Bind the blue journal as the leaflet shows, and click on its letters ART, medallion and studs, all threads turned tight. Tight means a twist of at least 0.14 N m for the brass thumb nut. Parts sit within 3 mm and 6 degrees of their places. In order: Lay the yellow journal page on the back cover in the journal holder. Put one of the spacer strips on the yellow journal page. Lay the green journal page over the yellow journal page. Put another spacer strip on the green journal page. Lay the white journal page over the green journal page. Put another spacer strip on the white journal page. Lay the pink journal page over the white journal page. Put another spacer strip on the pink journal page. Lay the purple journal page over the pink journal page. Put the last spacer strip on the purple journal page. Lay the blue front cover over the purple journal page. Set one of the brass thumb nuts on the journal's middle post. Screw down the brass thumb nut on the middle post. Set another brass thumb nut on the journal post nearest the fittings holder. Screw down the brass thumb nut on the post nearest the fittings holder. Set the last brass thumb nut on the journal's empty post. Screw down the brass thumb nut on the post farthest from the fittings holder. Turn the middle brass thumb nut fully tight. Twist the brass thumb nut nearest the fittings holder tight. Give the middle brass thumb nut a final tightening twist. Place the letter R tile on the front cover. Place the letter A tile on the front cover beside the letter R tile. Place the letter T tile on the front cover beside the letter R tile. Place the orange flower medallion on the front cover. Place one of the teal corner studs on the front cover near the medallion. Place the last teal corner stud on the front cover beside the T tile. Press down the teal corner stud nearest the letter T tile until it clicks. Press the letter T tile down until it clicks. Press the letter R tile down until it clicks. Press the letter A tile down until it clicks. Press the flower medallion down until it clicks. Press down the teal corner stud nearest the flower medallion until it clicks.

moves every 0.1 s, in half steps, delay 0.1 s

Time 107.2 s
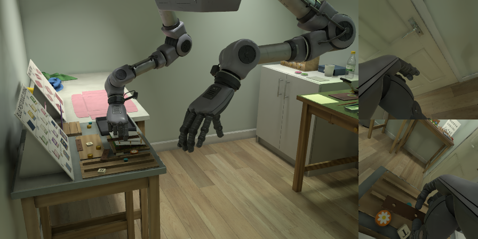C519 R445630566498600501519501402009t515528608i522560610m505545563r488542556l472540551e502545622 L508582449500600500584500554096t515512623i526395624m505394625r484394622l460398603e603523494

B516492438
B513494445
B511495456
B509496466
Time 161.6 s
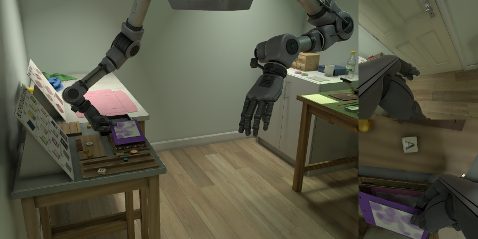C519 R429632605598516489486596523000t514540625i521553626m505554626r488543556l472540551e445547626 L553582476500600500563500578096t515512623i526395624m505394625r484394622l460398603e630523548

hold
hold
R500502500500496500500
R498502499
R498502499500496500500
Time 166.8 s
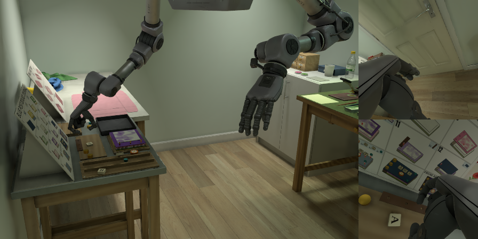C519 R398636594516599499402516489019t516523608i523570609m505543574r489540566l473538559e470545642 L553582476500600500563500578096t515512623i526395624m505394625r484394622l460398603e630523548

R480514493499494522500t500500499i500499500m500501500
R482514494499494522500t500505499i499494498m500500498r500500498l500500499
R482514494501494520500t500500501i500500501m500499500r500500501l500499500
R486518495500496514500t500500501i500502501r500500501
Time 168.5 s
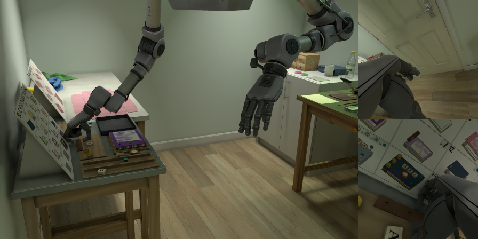C519 R393647593500600498402500483019t516523608i523570610m505544574r489540566l473538560e471550633 L553582476500600500563500578096t515512623i526395624m505394625r484394622l460398603e630523548

R500510500
R500506500
R500504500
hold
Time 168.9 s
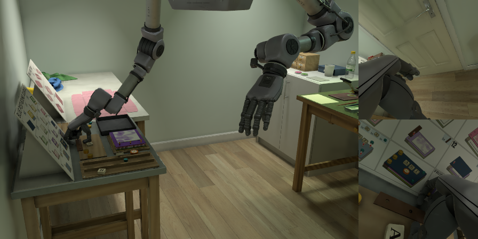C519 R393648593500600497402500483019t516523608i523570610m505544574r489540566l473538560e470550632 L553582476500600500563500578096t515512623i526395624m505394625r484394622l460398603e630523548

hold
Rt500502500i500498500
Rt500505500i500495500
hold
Ri500495500
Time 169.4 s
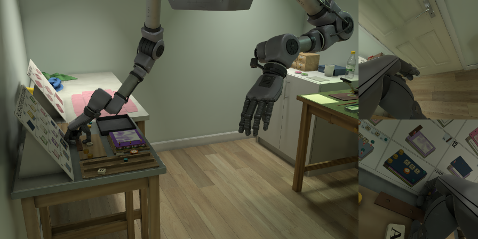C519 R393649593500600497402500483013t516526608i523566610m505544574r489540566l473538560e470550632 L553582476500600500563500578096t515512623i526395624m505394625r484394622l460398603e630523548

Ri500495500
Rt500501500i500495500
Rt500502500i500495500
Rt500503500i500495500
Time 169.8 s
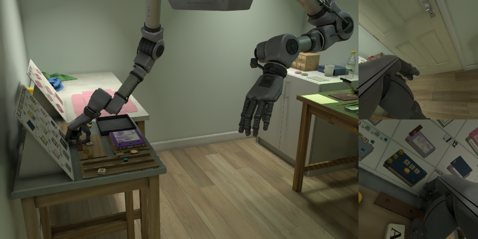C519 R393648593500600497402500483009t516528609i522560610m505544574r489540566l473538560e470550632 L553582476500600500563500578096t515512623i526395624m505394625r484394622l460398603e630523548

Rt500501500i500498499
Rt500503498i500497497m500500497r500500497l500500498
hold
Rt501505498i500495498m500500497r500500497l500500497
R500500500t501506499m500500497r500500497
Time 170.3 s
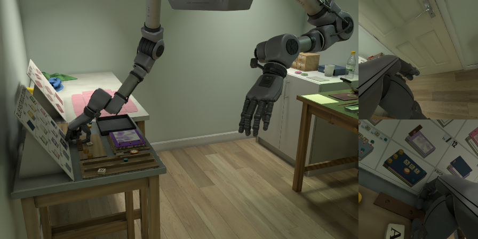C519 R393649593500600498402500483009t515528608i522560609m505544571r489540563l473538558e470550632 L553582476500600500563500578096t515512623i526395624m505394625r484394622l460398603e630523548

Ri500494498m500500497r500500497l500500498
Rm500500497r500500497l500500498
hold
R500498500m500500497r500501497l500500498
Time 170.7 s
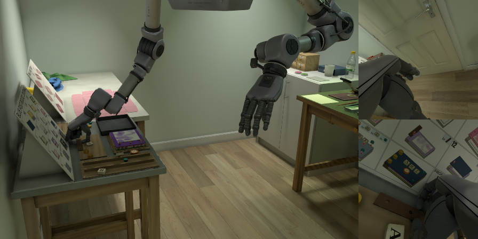C519 R393648593500600498401500483009t515528609i522560610m505544567r489540559l473538555e470550632 L553582476500600500563500578096t515512623i526395624m505394625r484394622l460398603e630523548

R500494500
R500488500t501506498m500500497r500501498l500501498
R498486499
R500486500m500501498r500501499l500501498
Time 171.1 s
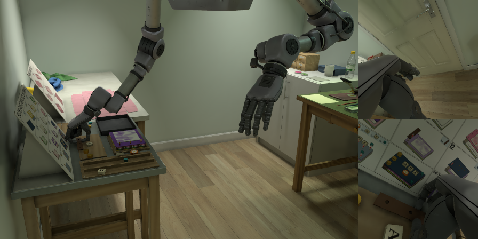C519 R393646593500600498401500483009t515528609i522560610m505544564r488541557l473539553e471550634 L553582476500600500563500578096t515512623i526395624m505394625r484394622l460398603e630523548

R507484497501496498500
R536478487510478493500
R567472474519458487500r500501499l500501499
R584474469522446483500
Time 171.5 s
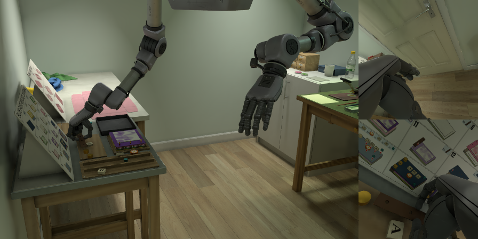C519 R403641590506600508408509463009t515528609i522560610m505545563r488543556l472540551e475548637 L554582476500600500563500578096t515512623i526395624m505394625r484394622l460398603e630523548

R580478471519442484500
R577480471512440484500
R576484473507440483500
R573486476502438487500
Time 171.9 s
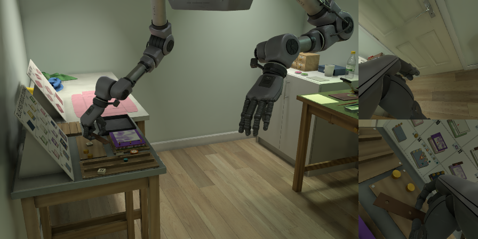C519 R419637584511597520434522428009t515528609i522560610m505545563r488543556l472540551e482546640 L553582476500600500563500578096t515512623i526395624m505394625r484394622l460398603e630523548

R571488477495438489500
R568490480491438491500
R566492480487440494500
R564494482483442496500
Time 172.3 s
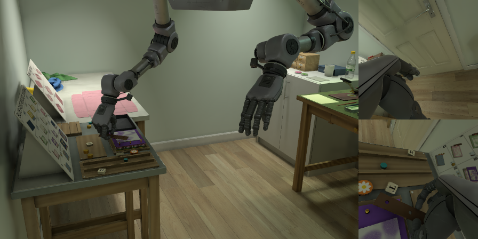C519 R432635580507598519468520407009t515528609i522560610m505545563r488543556l472540551e486544643 L553582476500600500563500578096t515512623i526395624m505394625r484394622l460398603e630523548

R563496484480442498500
R561500487476444503500
R555504488475448504500
R537508492483466503500
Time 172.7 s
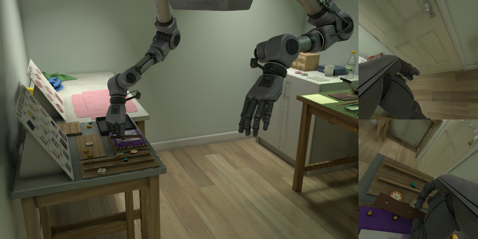C519 R447635576500600502513502401009t515528609i522560610m505545563r488543556l472540551e488541646 L554582476500600500563500578096t515512623i526395624m505394625r484394622l460398603e630523548

R514512498493486500500
R503510500497496498500
hold
hold
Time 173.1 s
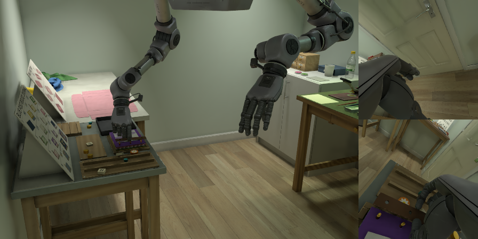C519 R448636575500600500517500401009t515528609i522560610m505545563r488543556l472540551e487542646 L553582476500600500563500578096t515512623i526395624m505394625r484394622l460398603e630523548

hold
R497502508
R495504514
R494508518
R494510515
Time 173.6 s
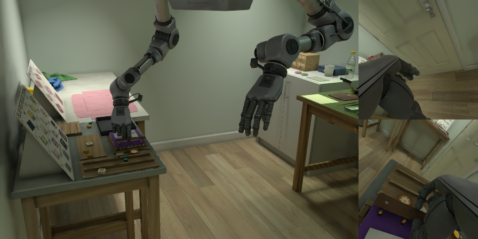C519 R447637577500600500516500401009t515528609i522560610m505545563r488543556l472540551e486541648 L553582476500600500563500578096t515512623i526395624m505394625r484394622l460398603e630523548

R497510508
R499512502
R500512500
R500510500
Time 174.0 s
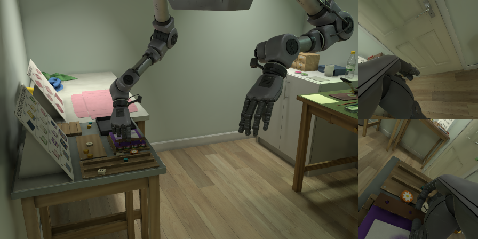C519 R446639579500600500516500401009t515528609i522560610m505545563r488543556l472540551e485541647 L554582476500600500563500578096t515512623i526395624m505394625r484394622l460398603e630523548

R500508500
R500508500
hold
hold
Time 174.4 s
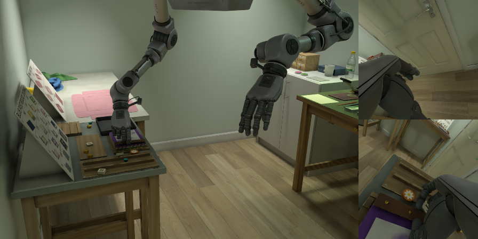C519 R446641579500600500516500401009t515528609i522560610m505545563r488543556l472540551e485542646 L553582476500600500563500578096t515512623i526395624m505394625r484394622l460398603e630523548

R500500500
hold
hold
R500504500
R500510500t501505498i499496499
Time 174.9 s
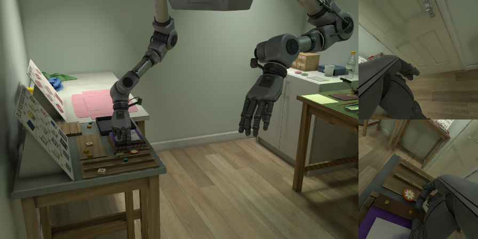C519 R446641579500600500516500401009t515528609i522560610m505545563r488543556l472540551e485542646 L553582476500600500563500578096t515512623i526395624m505394625r484394622l460398603e630523548

Rt501502499i500499499
Rt500500501i500501500
Rt500499500
Rt500498500i500501500
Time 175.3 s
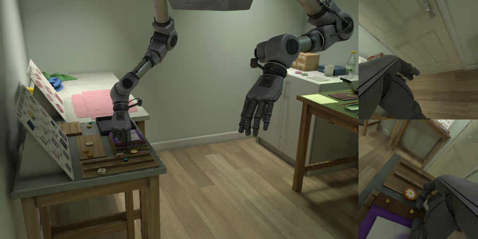C519 R446642579500600500516500401009t515528609i522560610m505545563r488543556l472540551e485542645 L553582476500600500563500578096t515512623i526395624m505394625r484394622l460398603e630523548

Rt500497500i500505500m500499504r500499503l500499503
Rt500497500i500506500m500500506r500497506l500499504
Rt500499500m500500506r500497507l500499505
R500498500t500501500m500500506r500499506l500499505
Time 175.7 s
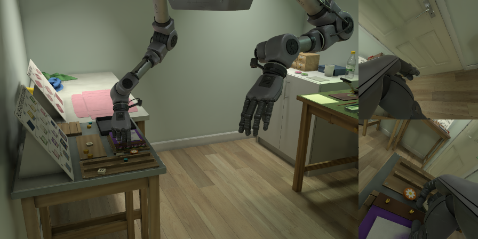C519 R446642579500600500516500401015t515525609i523566610m505544568r489541560l473539554e485542645 L553582476500600500563500578096t515512623i526395624m505394625r484394622l460398603e630523548

R500482500m500499505r500500504l500499504
R491468499l500499503
R453462491499512502500m500500502r500500502
R412464479499526502500r500500501
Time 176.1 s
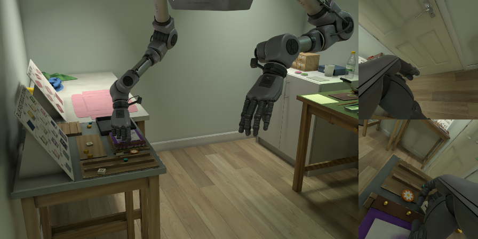C519 R445638579500600500515500401014t515526609i523567610m505543573r489540565l473538559e482540648 L554582476500600500563500578096t515512623i526395624m505394625r484394622l460398603e630523548

R391464474499532502500
R395466475499530502500
R421474483499522502500
R454486489499514502500
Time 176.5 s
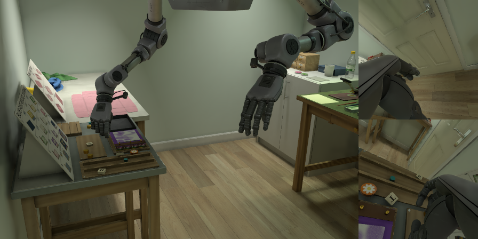C519 R423630573499600499494499400014t515526609i523567610m505544574r489540566l473537559e470540648 L553582476500600500563500578096t515512623i526395624m505394625r484394622l460398603e630523548

R482496494
R496498499500502500500
R502500501
hold
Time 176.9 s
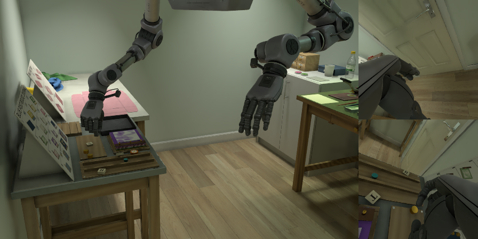C519 R419629573499600499489499401014t515526609i523567610m505544574r489540566l473537559e468541648 L553582476500600500563500578096t515512623i526395624m505394625r484394622l460398603e630523548

hold
R500500500
Rt500499501i500501502m500500501
Rt500494508i501509510m500501512
Rt499480515i502523516m500511533
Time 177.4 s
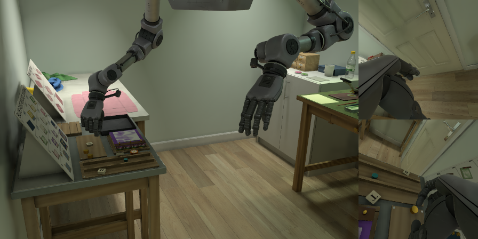C519 R419629573499600499489499401017t515524611i523570614m505543578r489540566l473537559e469541648 L553582476500600500563500578096t515512623i526395624m505394625r484394622l460398603e630523548

Rt500470513i503531512m500539546
Rt500470505i502526503m500559535
Ri501512499m500543516
Rt500491498i501505498m500527502
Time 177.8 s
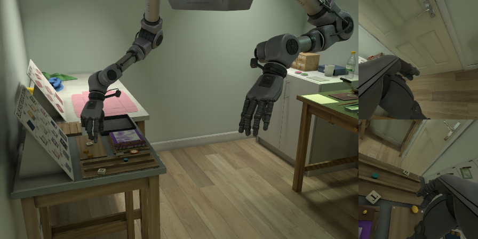C519 R419629573499600499489499401096t515490623i526603625m505598626r489540566l473537559e469541648 L553582476500600500563500578096t515512623i526395624m505394625r484394622l460398603e630523548

hold
Rt500499500
Ri500501500
hold
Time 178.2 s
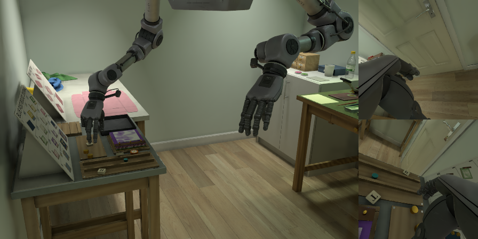C519 R419629573499600499489499401096t515488623i526606624m505606625r489540566l473537559e469541648 L553582476500600500563500578096t515512623i526395624m505394625r484394622l460398603e630523548

B500499499
B497493490
B492483473
B487473455
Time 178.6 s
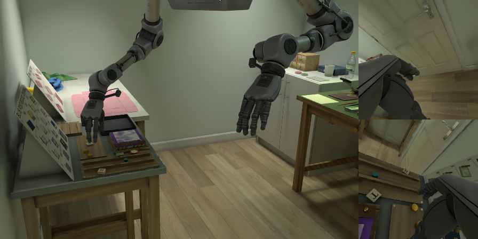C519 R418629579499600499485499401096t515488623i526606624m505606625r489540566l473537559e470541653 L549581478500600500565500576096t515512623i526395624m505394625r484394622l460398603e627523547

B484465443
B482462439
B483463442
B485469450
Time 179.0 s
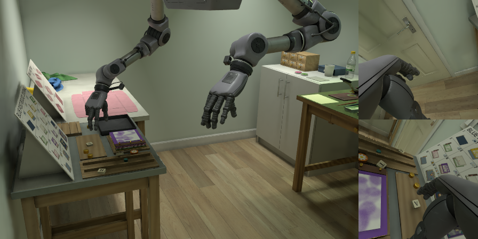C519 R414629618499600499466499406096t515488623i526606624m505606625r489540566l473537559e478541677 L523582494500600500579500561096t515512623i526395624m505394625r484394622l460398603e615523546

B490478463
B496491483
hold
hold
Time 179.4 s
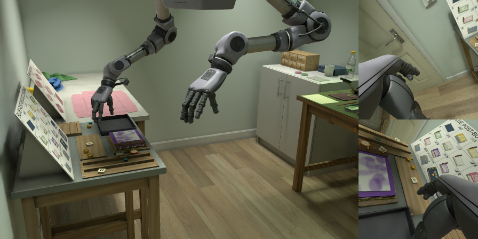C519 R415629628499600499462499408096t515488623i526606624m505606625r489540566l473537559e483541686 L517581498500600500582500557096t515512623i526395624m505394625r484394622l460398603e610523546

hold
hold
hold
R484496501500504500500t500507501i500498501m500497500
R469490502500510500500t500510501i499494501m500494500
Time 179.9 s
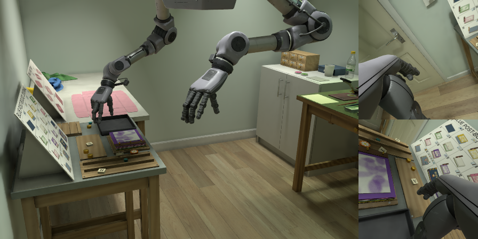C519 R415629627499600499462499408096t515488623i526606624m505606625r489540566l473537559e483541686 L518582497500600500582500558096t515512623i526395624m505394625r484394622l460398603e611523546

R450484504500514500500t500512501i499491501m500491500
R443482504499516502500t500511500i499490500m500490500
R440482504499516502500t500511500i499491500m500489500
R440482504500516500500t500511500i499490500m500489500
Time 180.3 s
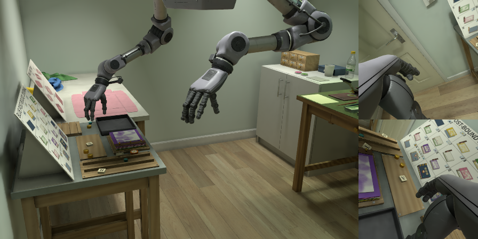C519 R404626628498600499452498412076t515503624i525594626m505595625r489540566l473537559e476541686 L517582497500600500582500558096t515512623i526395624m505394625r484394622l460398603e611523546

R438480505500516500500t500511500i499490500m500489500
R440482504499516502500t500511500i499490500m500489500
R440482504499518502500t500511500i499490500m500489500
R440482504499518502500t500509500i499489500m500489500
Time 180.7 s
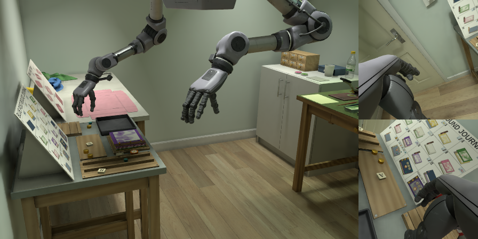C519 R391622629498600498442498419049t515517624i524581626m505581625r489540566l473537559e469541685 L518582498500600500582500558096t515512623i526395624m505394625r484394622l460398603e611523546

R439480506500516503500t500509500i499489500m500489500
R440480504500516500500t500509500i499489500m500490500
R440482504500516500500t500508500i499494500m500490500
R438482505499518502500t500503500i499494500m500495500
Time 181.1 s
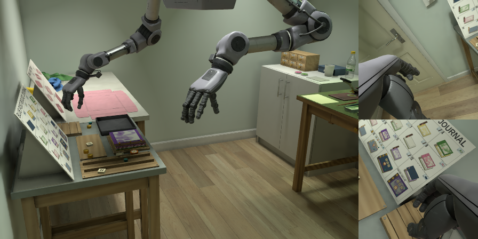C519 R375617630498600498431497428022t515529625i522567626m505566625r489540566l473537559e461542683 L518582497500600500582500558096t515512623i526395624m505394625r484394622l460398603e611523546

R440482504499518502500i500498500m500499500
R440482504502516501500t501505499i500495499m500498499r500500499l500500499
R440482504502516501500t500501500i500497500m500498500r500500501l500500501
R442482503499518502500t500502499i500498499r500499500l500500501
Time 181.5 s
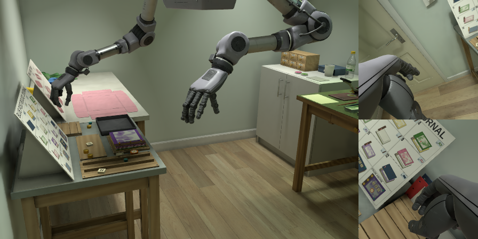C519 R362613631497600498422497437014t515533624i522562625m505562625r489540566l473537559e454543678 L518582497500600500582500558096t515512623i526395624m505394625r484394622l460398603e611523546

R440480504499518502500t500505498i500496499m500497499r500500498l500500499
R440480504499516502500t500499500i500501500m500499500r500501500l500500499
R439482503500516503500t500498501i500501501r500500501
R440482504500516500500m500501501l500500501
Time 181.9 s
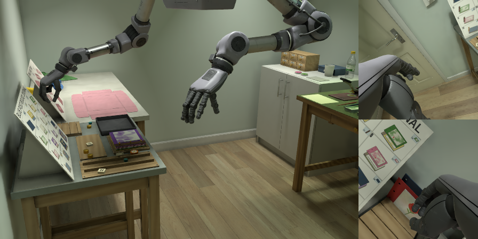C519 R351609632496600498415495447012t515534623i522561625m505561625r489540565l473537559e446543673 L518582498500600500582500558096t515512623i526395624m505394625r484394622l460398603e611523546

R442482503500516500500
R438480505500518503500
R440482504499518502500
R445482505500516500500
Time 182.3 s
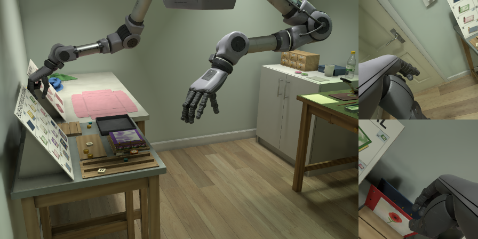C519 R338605633495600498409495458015t515532624i522562626m505561626r489540566l473537560e437543665 L518582497500600500582500558096t515512623i526395624m505394625r484394622l460398603e611523546

R456486503502512501500
R474492501502506501500
R493498500500502500500
hold
